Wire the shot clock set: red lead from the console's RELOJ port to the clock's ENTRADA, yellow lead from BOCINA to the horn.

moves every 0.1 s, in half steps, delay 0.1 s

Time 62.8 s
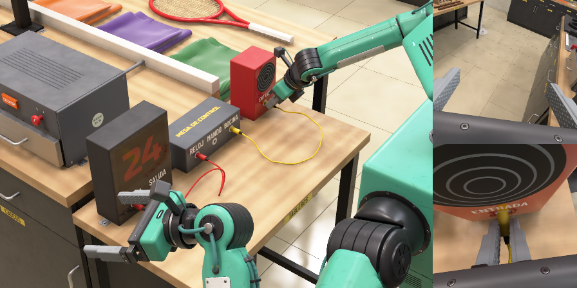C537 R535785676456582536563500578013e644704649 L449694456412529537536492593110e508746373

hold
hold
R503498497
hold
hold
R504498496500500500519
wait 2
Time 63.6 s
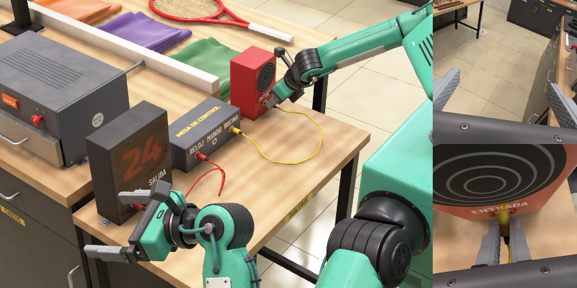C537 R535785676456582536563500578013e645704649 L449694456412529537536492593110e508747373

R503496500
R507488496
R518474487
R529460478
R535452472
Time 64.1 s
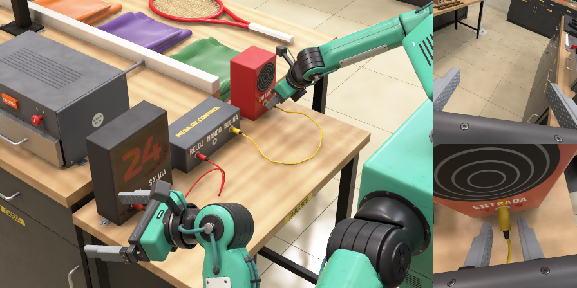C537 R536783674456582536563500578032e647704649 L449694456412529537536492593110e508747373

R539440468
R546430464e559480487
R552420461500500500523e563478483
R549420461
R543432467500500500535
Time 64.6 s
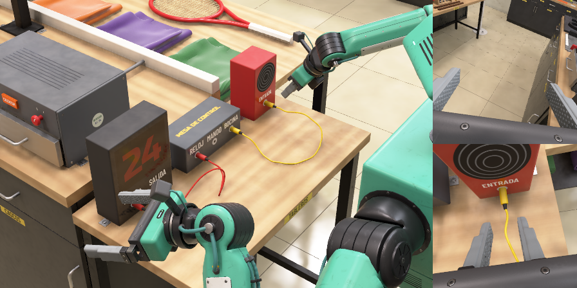C537 R547766665455582536563500578041e663700646 L450694456412529537536492593110e508747373

R531452477
R520472485
R508488494
R503496497
hold
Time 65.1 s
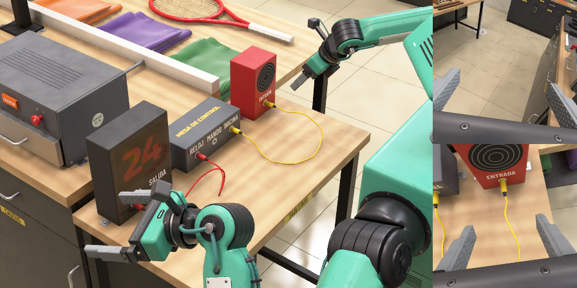C537 R554755660455582536563500578076e671699643 L450694456412529537536492593110e508746373

hold
hold
hold
R500498500
hold
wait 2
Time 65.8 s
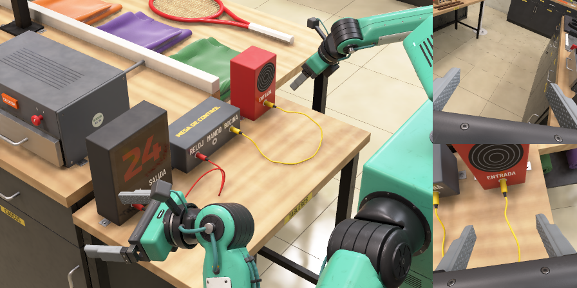C537 R554755660455582536563500578076e671699643 L449694456412529537536492593110e508746373

hold
hold
hold
hold
hold
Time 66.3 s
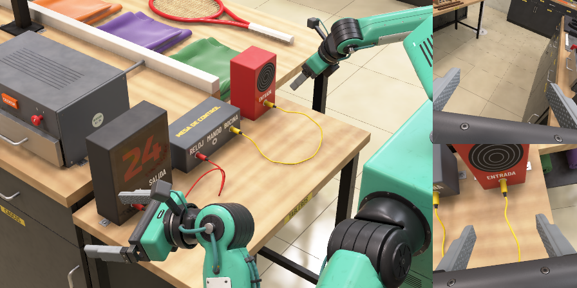C537 R554755660455582536563500578076e671699643 L450694456412529537536492593110e508746373

hold
hold
hold
hold
hold
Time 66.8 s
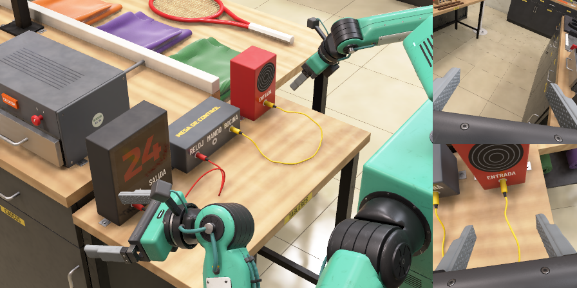C537 R554755660455582536563500578076e671699643 L450694456412529537536492593110e508746373

done
